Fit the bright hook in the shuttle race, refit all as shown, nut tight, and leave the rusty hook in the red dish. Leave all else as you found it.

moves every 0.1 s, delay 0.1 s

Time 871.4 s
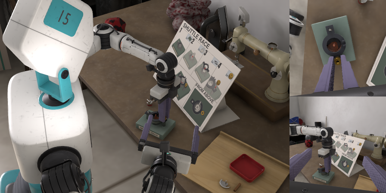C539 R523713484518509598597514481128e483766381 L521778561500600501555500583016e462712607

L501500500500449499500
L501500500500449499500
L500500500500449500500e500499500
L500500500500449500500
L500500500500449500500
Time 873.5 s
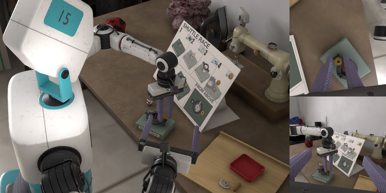C539 R524713484518509598597514481128e483765381 L521778561499600500410499456027e462713607

L499500500500517500500
L499500500500532500500
L500500500500546500500e499498501
L500500500500553500500
L500500500500554500500
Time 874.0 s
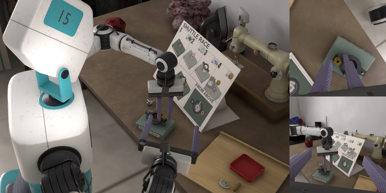C539 R524713484518509598597514481128e483766381 L521778561500600500400500502027e462713607

L500500500500554500500
L500500500500554500500e499497501
L500500500500554500500
L500500500500554500500
L500501500500553501500
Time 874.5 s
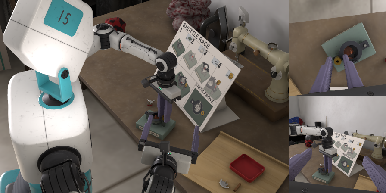C539 R524713484518509598597514481128e483765381 L521778561500600500451500587027e462713607

L500500500500553500500e502497499
L500500500500554500500
L500500500500554500500
L500500500500554500500
L500500500500554500500
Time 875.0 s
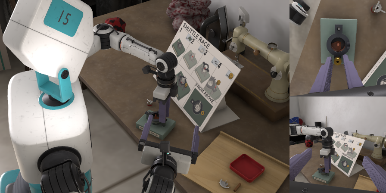C539 R524713484518509598597514481128e483766381 L521778561499600500549500587027e462713607

L500500500500554499500e499497501
L500500500500554499500
L500499500500553500500
L500500500501553500500
L500500500500554500500
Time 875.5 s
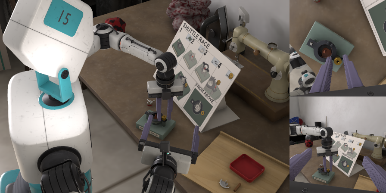C539 R524713484518509598597514481128e483765381 L521778561500600500600500502027e462713607

L500500500500554500500e499498501
L501500501500554500500
L500500500500554500500
L500500500500553500500
L500500500500553500500e499498501
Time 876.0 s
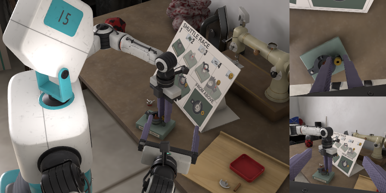C539 R524713484518509598597514481128e483765381 L521778561500600500553500415027e462713607

L500500500500554500500
L500500500500550500500
L500500500500531500500
hold
hold
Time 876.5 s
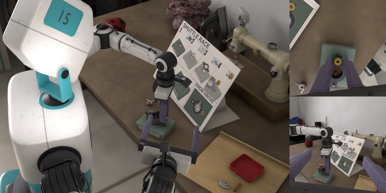C539 R524713484518509598597514481128e483765381 L521778561500600500468500405027e462713607

L500500500500500500500
hold
L500500500500500500473
hold
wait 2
L500500500500499500500
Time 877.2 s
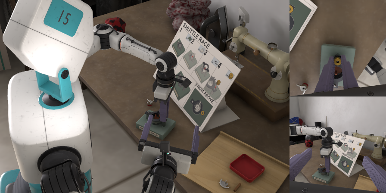C539 R524713484518509598597514481128e483765381 L521778561500600500467500406016e462713607

L500500500500493500500
L500500500500484500500
L500500500500468500500e499497501
L500500500500453500500
L500500500500447500500
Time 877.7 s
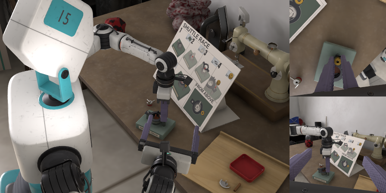C539 R524713484518509598597514481128e483765381 L521778561500600500494500400016e462712607

L500500500500446500500
L500500500500446500500e499499501
L500500500500447500500
L500500500500447500500
L500500500500446500500e499499501
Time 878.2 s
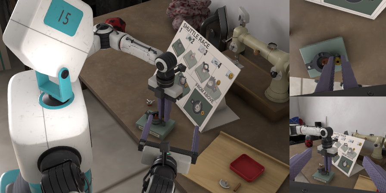C539 R524713484518509598597514481128e483765381 L521778561500600500582500443016e462713607

L500500500500446500500
L500500500500446500500
L500500500500446500500e499499501
L500500500500446500500
L500500500500446500500
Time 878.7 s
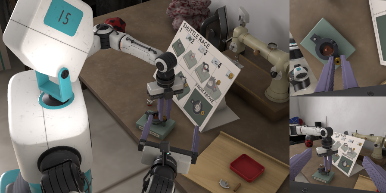C539 R524713484518509598597514481128e483765381 L521778561500600500591500541016e462712607

L500500500500446500500
L500500500500446500500e501497500
L500500500500447500500
L500500500500447500500
L500500500500446500500
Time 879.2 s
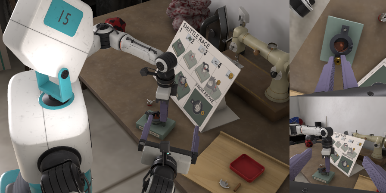C539 R524713484518509598597514481128e483766381 L521778561500600500512500599016e462712607

L500500500500446500500
L500500500500446500500e499498501
L500500500500446500500
L500500500500446500500
L500500500500446500500
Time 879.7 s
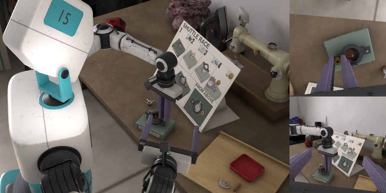C539 R524713484518509598597514481128e483765381 L521778561500600500421500561016e462712607

L500501500500446500500e499499501
L500501500500446500500
L500501500500450500500
L500501500500470500500
L500501500500490500500
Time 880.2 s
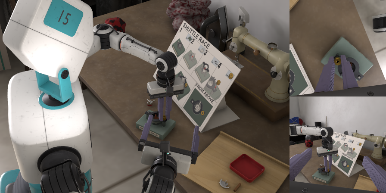C539 R524713484518509598597514481128e483765381 L521778561500600500406500465016e462713607

hold
hold
L500501500500500500511
hold
hold
hold
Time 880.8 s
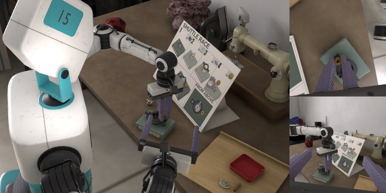C539 R524713484518509598597514481128e483765381 L521778561500600500410499456024e462713607

L500500500500502500500
L500499500500508500500
L500499500500516500500
L500500500500532500500e499497501
L500500500500546500500
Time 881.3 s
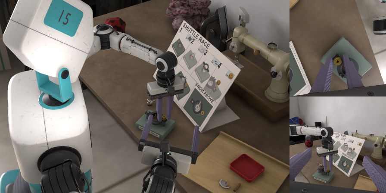C539 R524713484518509598597514481128e483765381 L521778561499600500403499475027e462713607

L500500500500552500500
L500500500500554500500
L500500500500554500500e499498501
L500500500500554500500
L500500500500554500500
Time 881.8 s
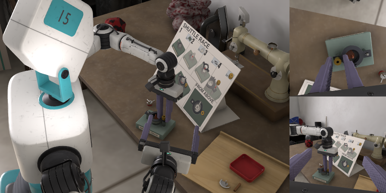C539 R524713484518509598597514481128e483765381 L521778561500600500427500568027e462713607

L500500500500554500500
L500500500500554500500e499498501
L500500501500553500500
L500500500500553500500
L500500500501554500500
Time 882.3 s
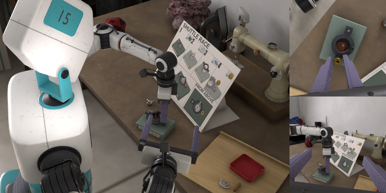C539 R524713484518509598597514481128e483765381 L521778561500600500520500598027e462712607

L501500500501554500500e501497500
L501500500500554500500
L500500500500554500500
L499500500500554500500
L500500500500553500500e499498501
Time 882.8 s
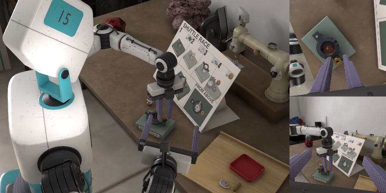C539 R524713484518509598597514481128e483766381 L521778561500600500595500532027e462713607

L500500500500553500500
L500500500500554500500
L500500500500554500500
L500500501500554500500e499498501
L500500500500554500500
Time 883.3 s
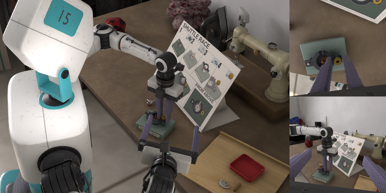C539 R524713484518509598597514481128e483765381 L521778561500600500576500435027e462713607

L500500500500554500500
L500500500500554500500
L500500500500553500500e499499501
L500500500500550500500
L500500500500531500500
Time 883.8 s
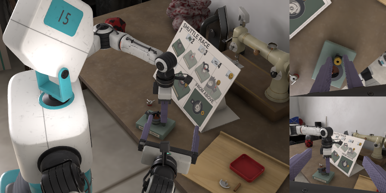C539 R524713484518509598597514481128e483765381 L521778561500600500485500401027e462712607

hold
L500500500500501500500
hold
L500500500500500500473
hold
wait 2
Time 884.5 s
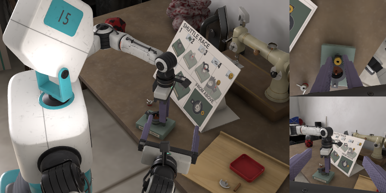C539 R524713484518509598597514481128e483765381 L521778561500600500467500406017e462712607

L500500500500499500500
L500500500500493500500
L500500500500483500500
L500500500500467500500
L500500500500454500500e499498501
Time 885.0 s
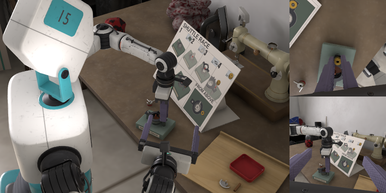C539 R524713484518509598597514481128e483765381 L521778561500600500479500402016e462713607

L500500500500448500500
L500500500500446500500
L500500500500446500500e499499501
L500500500500446500500
L500500500500446500500
